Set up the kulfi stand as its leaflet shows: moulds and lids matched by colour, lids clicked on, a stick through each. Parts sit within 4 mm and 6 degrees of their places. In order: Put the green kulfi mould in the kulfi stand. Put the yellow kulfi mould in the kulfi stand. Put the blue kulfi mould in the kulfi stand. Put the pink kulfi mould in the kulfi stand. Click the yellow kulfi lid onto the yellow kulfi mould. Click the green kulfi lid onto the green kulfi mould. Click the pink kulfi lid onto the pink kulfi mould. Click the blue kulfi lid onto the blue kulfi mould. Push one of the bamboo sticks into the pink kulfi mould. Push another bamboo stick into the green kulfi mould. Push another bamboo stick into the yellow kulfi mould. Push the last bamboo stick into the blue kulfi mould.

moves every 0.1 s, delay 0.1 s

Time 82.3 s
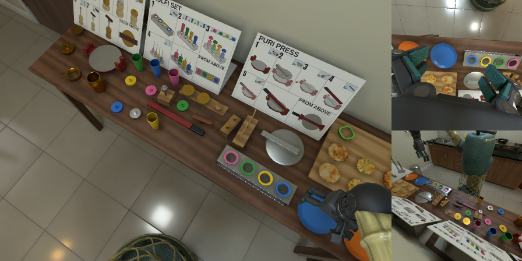C568 R589695260500600500430500572112e570600149

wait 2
R500501500e502496501
Re503492503
Re504488504
Re504487504
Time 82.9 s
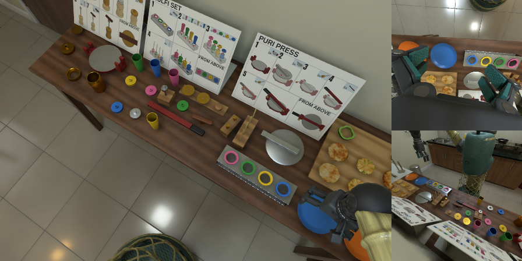C568 R589695260500600500430500572112e571598149

R499500500e504487504
R499499500e504488504
Re503490503
hold
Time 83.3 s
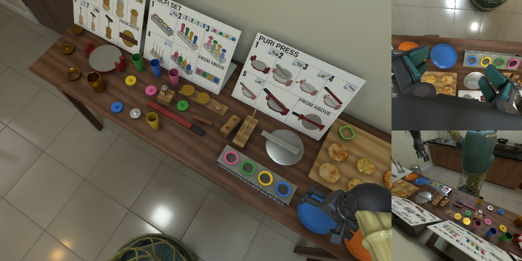C568 R589696260500600500430500572112e573592151

hold
hold
hold
hold
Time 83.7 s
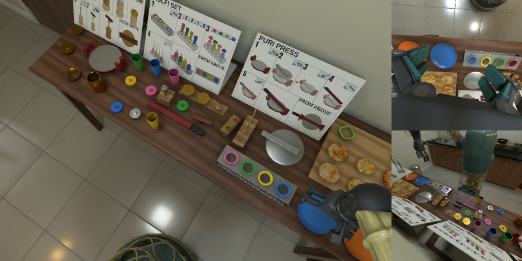C568 R589695260500600500430500572112e573591151

B500500501
B501500507
B502500518
B504500530
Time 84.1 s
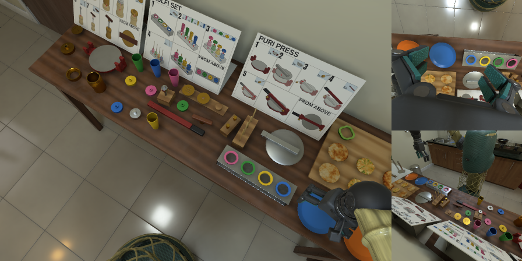C568 R588695262500600500429500571112e573591152

R499500503 B506500540
B507500550
B507500559
R498500501 B508501566
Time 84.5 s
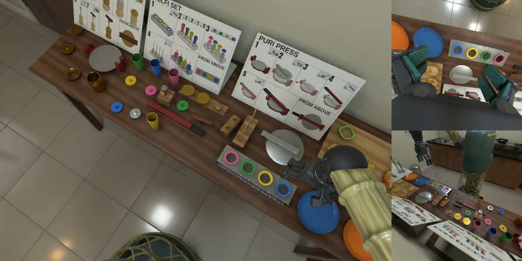C568 R577695285500600500421500561112e577591171

B510501572
B511501576
B511501578
R499499500 B510501579
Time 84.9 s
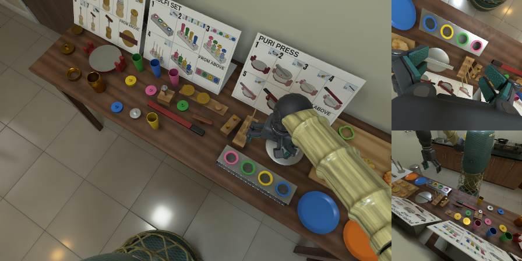C568 R553695318500600500409500542112e578591205

B510501578
B510501576
B510501571
B509501565
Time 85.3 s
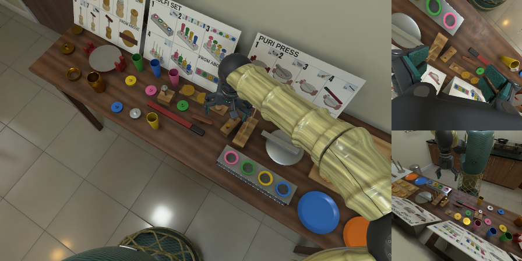C568 R525695342500600500403500522112e570591242

R500499499 B508501557
B507500548
B505500539
R501500499 B503500528
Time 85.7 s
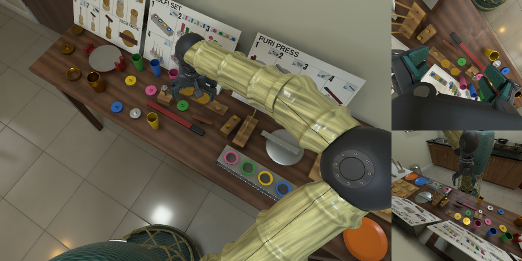C568 R495695360501600500400501504112e560591268

B502500517
R502499499
hold
hold
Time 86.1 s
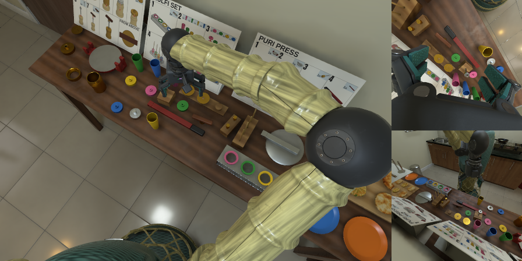C568 R488695363500600500400500499112e555591276

hold
hold
R494503507500498500460
R487507515500496500460
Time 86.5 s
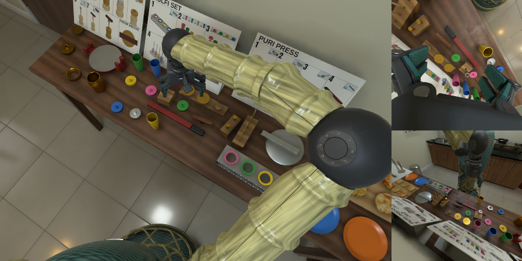C568 R488695363500600500400500499112e556591276

R477513527500492500460
R469517536500488500465e476516539
R465520542500485500500e473523545
R463522545500483500500e470526546
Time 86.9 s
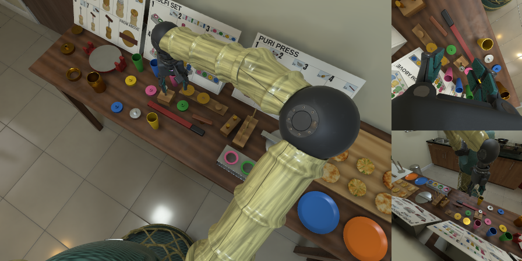C568 R478701376501600499401500485064e548595288

R461522546501481501500e467528545
R460522546501480501500e467531543
R461522546501479501500e466534541
R461522546501479501500e463535539
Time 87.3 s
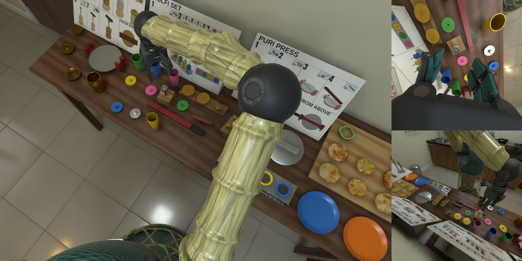C568 R462710396500600499409500458064e534608308

R460522547502480500500e461537536
R461522546502481500500
R463521544501483501500
R466520542501485501500
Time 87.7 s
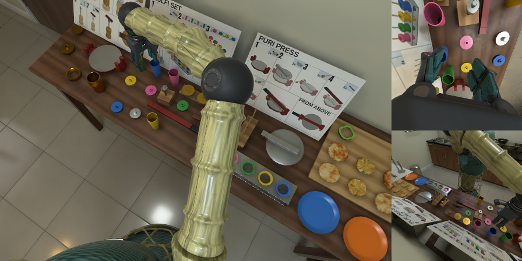C568 R445720416500600499426500433064e517624324

R471517536502488500500
R476513528502492500500
R484508518502496500500
R491504511e489513505
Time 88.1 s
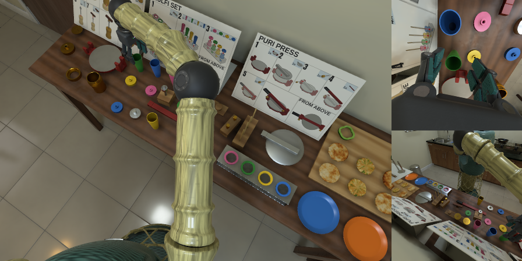C568 R434726430500600499437499423064e500639333

R496501505
hold
hold
hold
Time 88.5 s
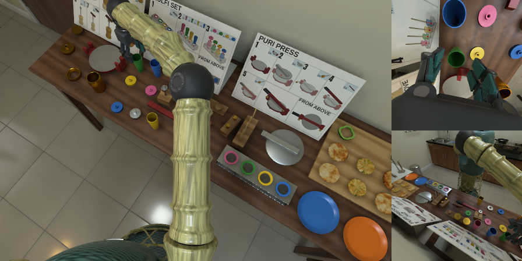C568 R432727432500600500437500422064e496643335

R501500500
hold
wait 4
R499499500
hold
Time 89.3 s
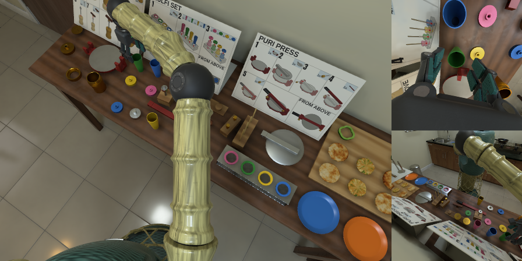C568 R433727432500600500437500422064e497643335

hold
hold
R500507500
R500514501
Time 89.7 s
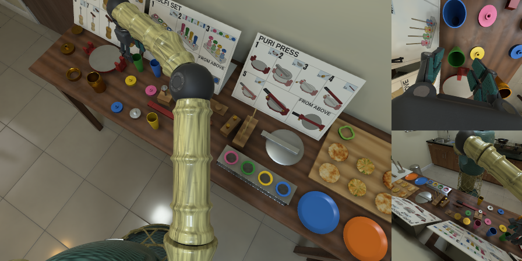C568 R432727432500600500437500422064e496643335

R500521501
R500522500
R500518499
R500511499
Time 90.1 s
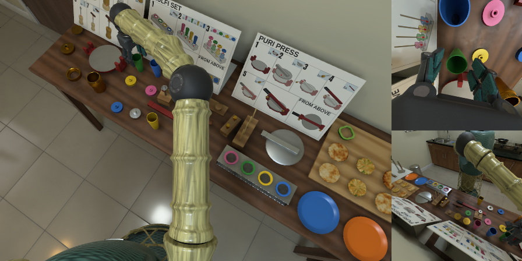C568 R432736432500600500437500422064e496646336

R500505500
hold
hold
R499499500500500500472
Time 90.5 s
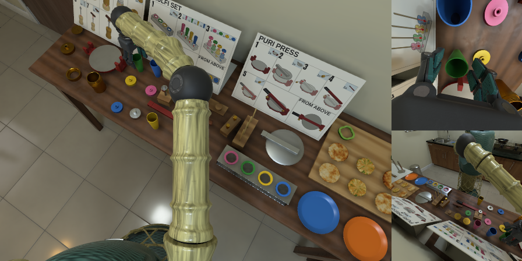C568 R433738432500600500437500422064e496648336

hold
hold
hold
hold
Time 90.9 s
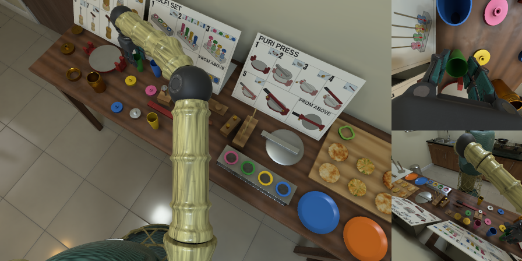C568 R432738433500600500437500422040e495648336

hold
R500500500500500500495
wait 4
R500490500
R500478499
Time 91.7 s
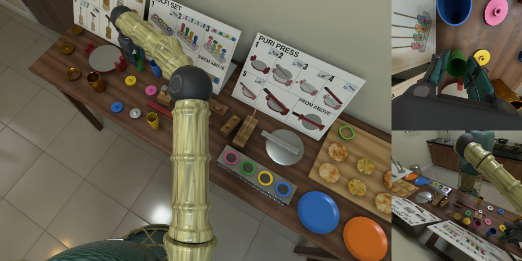C568 R432738433500600500437500422040e495648336

R501462496e506482494
R503452491e511475491
R509453477
R514462460
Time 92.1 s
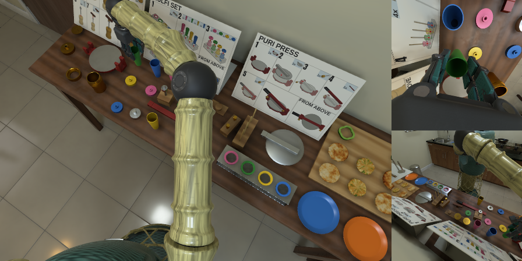C568 R433724431500600501437501422040e498640334

R518478447
R521492441e546465475
R524501440e547473475
R528502441e545475473
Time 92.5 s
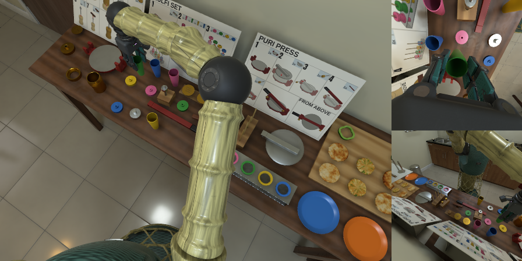C568 R441714407500600502437502422040e515621323

R534502443e545478471
R538501446e546481470
R541502450e546485469
R544502452e546489468
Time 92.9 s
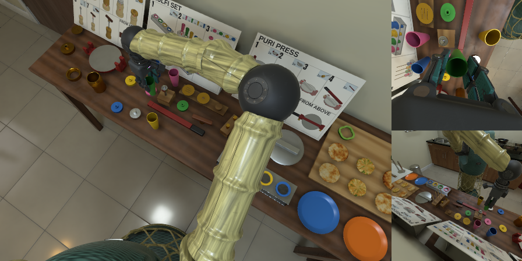C568 R456714383500600501437501422040e535611310

R546502454e547492466
R548502456e548495464
R550503458e548499462
R551503459e548502459
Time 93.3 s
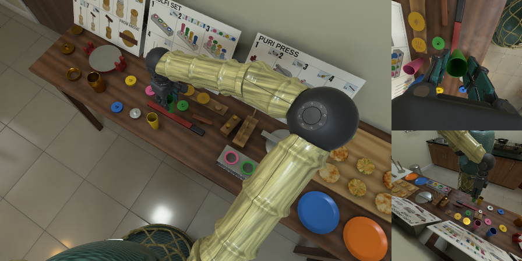C568 R475715363500600501437501422040e555607295

R551502460e548505457
R552502460e548509455
R553502461e548514452
R553502462e548519449
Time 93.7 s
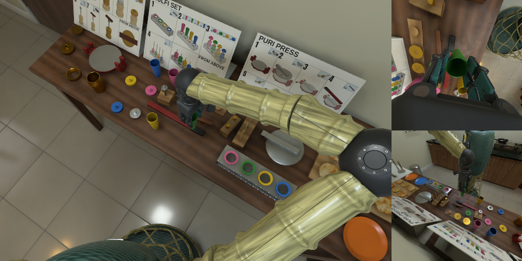C568 R495716348499600501437500422040e577609275

R554502462e547524446
R553502462e546530444
R549502465e542536446
R545502469e537540450
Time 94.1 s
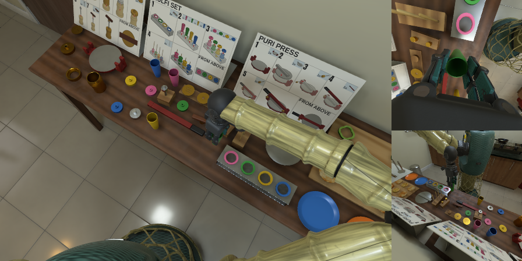C568 R520717329499600501437500422040e598620251

R537502474e529538458
R527501481e521535471
R519501485e519541480
R517502488e521557485
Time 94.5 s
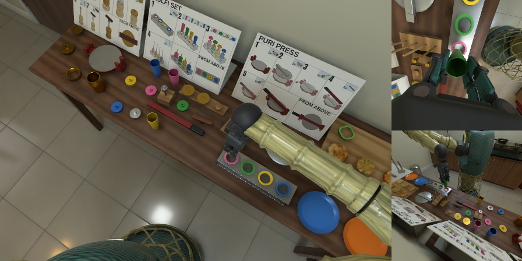C568 R534718319499600501437500422040e612638232

R518502488e520569487
R519502487e515570488
R520501486e511570486
R520501485e507571486
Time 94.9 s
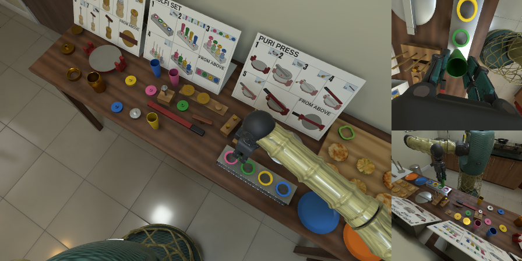C568 R540718314499600501437500422040e621667225

R520502485e503561486
R517503488
R511501492
R504500497
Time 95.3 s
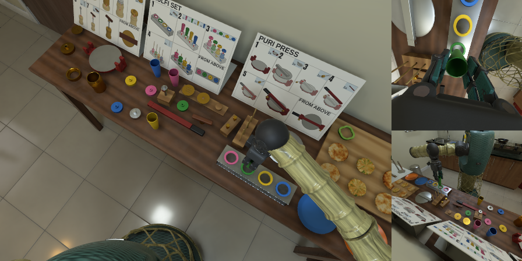C568 R548719308499600501437500422040e622694219

R501500499
hold
hold
hold
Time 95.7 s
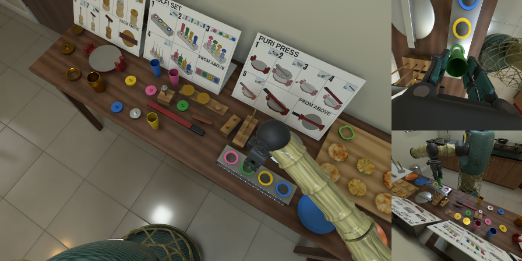C568 R550719307500600500437500422040e622696218

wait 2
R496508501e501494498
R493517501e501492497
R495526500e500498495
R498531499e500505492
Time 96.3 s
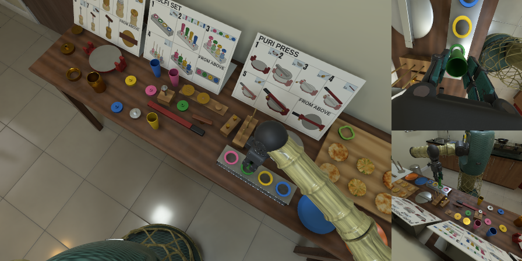C568 R548723308500600500437500422040e622694218

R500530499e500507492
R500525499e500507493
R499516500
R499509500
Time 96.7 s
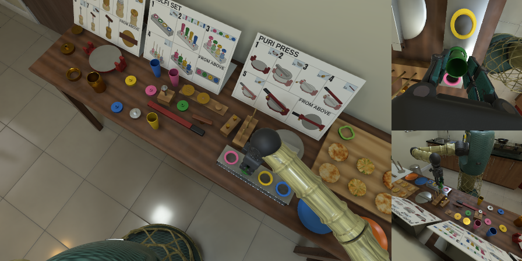C568 R548735308500600500437500422039e622696215

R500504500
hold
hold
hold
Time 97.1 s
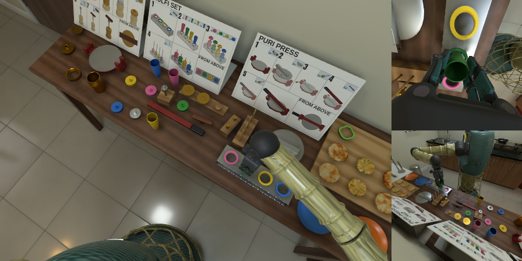C568 R548738308500600500437500422038e622697214

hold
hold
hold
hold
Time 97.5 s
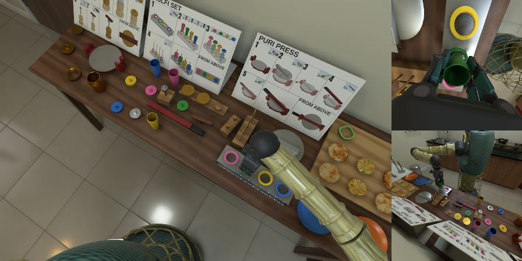C568 R548738308500600500437500422038e622697214

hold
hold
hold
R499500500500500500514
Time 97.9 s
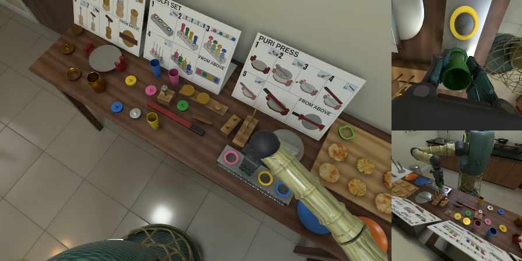C568 R548738308500600500437500422038e622697214

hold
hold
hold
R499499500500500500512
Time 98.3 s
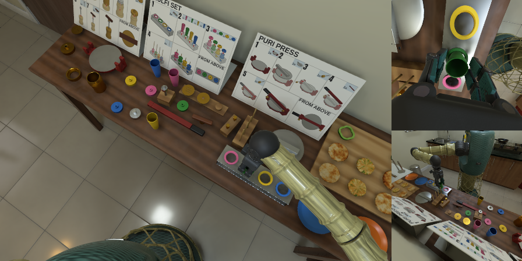C568 R548738308500600500437500422052e622696214

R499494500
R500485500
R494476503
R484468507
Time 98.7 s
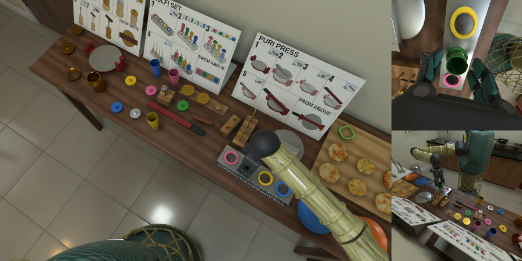C568 R548735308500600500437500422064e622696215

R473472514500500499500
R463485519
R458495521
R456499522
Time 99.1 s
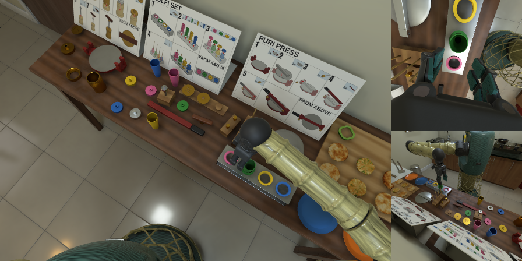C568 R538725313501600500437501422064e621675228

R456501522
R454501524
R450501526
R446502527
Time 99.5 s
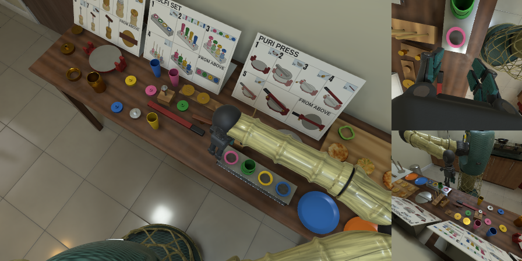C568 R519725323501600500437501422064e611648250

R445503528e458466557
R445502529e456475556
R445502529e454479553
R444502529e452482549
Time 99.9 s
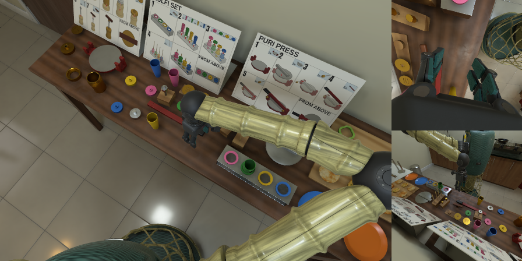C568 R497725335502600500437501422064e592631275

R444503528e451487546
R446502528e452491542
R449502526e455494538
R455502523
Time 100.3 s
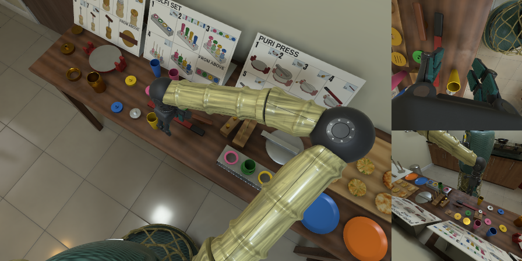C568 R473726348502600500437501422064e570624296

R463502520
R473501515
R482500510
R490501505
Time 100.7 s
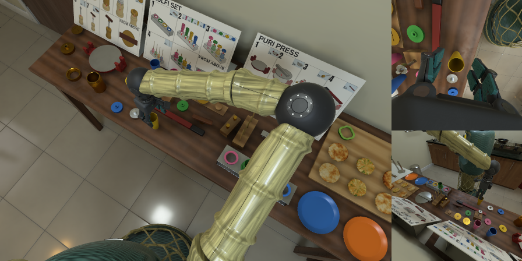C568 R458727356501600500437501422064e555622307

R496501502500500501500
R499500500
hold
hold
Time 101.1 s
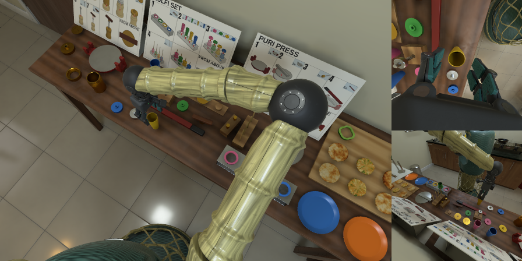C568 R454727358500600500437500422064e552622309

hold
R500508500e502507503
R500516500
R500523500
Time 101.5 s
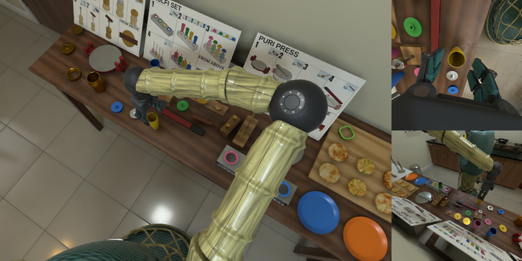C568 R454729358500600500437500422064e553623309

R499524500
R499519499
R500512499e501507504
hold
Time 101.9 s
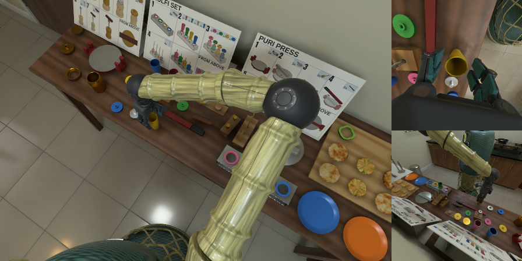C568 R454738358500600500437500422064e551627312

R500501500
hold
R499500500500500500472
hold
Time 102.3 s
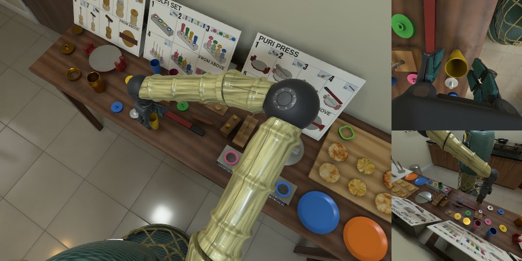C568 R454739358500600500437500422064e551628313

hold
hold
hold
hold
R500500500500500500495
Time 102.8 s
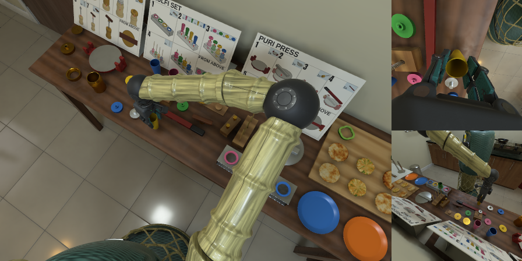C568 R454739358500600500437500422039e551628313

hold
hold
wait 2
R500491500
R501480499
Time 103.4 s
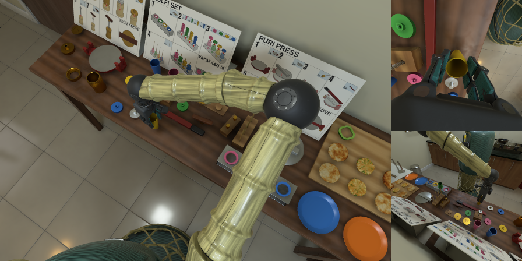C568 R454739358500600500437500422039e551628313

R508467495e513487484
R517459490e523486476
R532463483e536488467
R544473476e544494462
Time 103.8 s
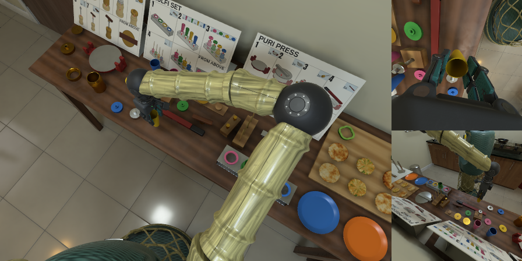C568 R457729356500600500437500422039e557623306

R551483472e550501458
R554489471e551507455
R555492471e551512453
R555492470e550517450
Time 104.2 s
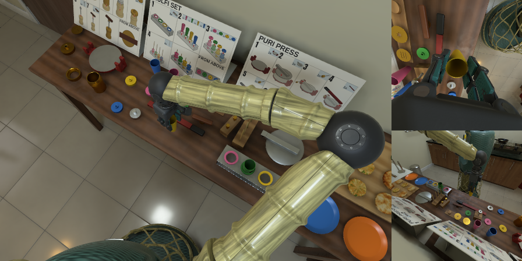C568 R476718346499600501437500422039e578623288

R555491470e548522448
R555491470e547528445
R555492470e544534444
R555492470e541541443
